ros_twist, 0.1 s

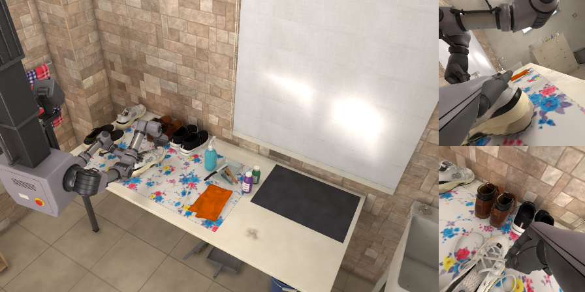R 690 -186 886, -17 23 -96, 96 -17 -21, 0, tips 14 42 125, 21 50 125, 5 45 64, -12 43 57, -28 40 51. L 550 -60 787, -14 -48 -86, -3 87 -48, 29, tips 56 -104 73, 30 -142 98, 5 -153 102, -20 -145 97, -45 -127 78. Base. Camera -801 -1125 2333, 73 25 -64, 35 -94 2

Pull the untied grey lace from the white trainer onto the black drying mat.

right_twist: {linear: {x: -0.019, y: -0.120, z: 0.101}, angular: {x: -0.03, y: -0.10, z: 0.07}}
right_gripper: {position: 0.000}
right_thumb: {thumb_x: 0.000, thumb_y: 0.000, thumb_z: 0.000}
right_index: {index_x: 0.000, index_y: 0.000, index_z: 0.000}
right_middle: {middle_x: 0.000, middle_y: 0.000, middle_z: 0.000}
right_ring: {ring_x: 0.000, ring_y: 0.000, ring_z: 0.000}
right_little: {little_x: 0.000, little_y: 0.000, little_z: 0.000}
left_twist: {linear: {x: 0.000, y: 0.000, z: 0.000}, angular: {x: 0.00, y: 0.00, z: 0.00}}
left_gripper: {position: 0.015}
left_thumb: {thumb_x: 0.000, thumb_y: 0.000, thumb_z: 0.000}
left_index: {index_x: 0.000, index_y: 0.000, index_z: 0.000}
left_middle: {middle_x: 0.000, middle_y: 0.000, middle_z: 0.000}
left_ring: {ring_x: 0.000, ring_y: 0.000, ring_z: 0.000}
left_little: {little_x: 0.000, little_y: 0.000, little_z: 0.000}
cmd_vel: {linear: {x: 0.000, y: 0.000}, angular: {z: 0.00}}
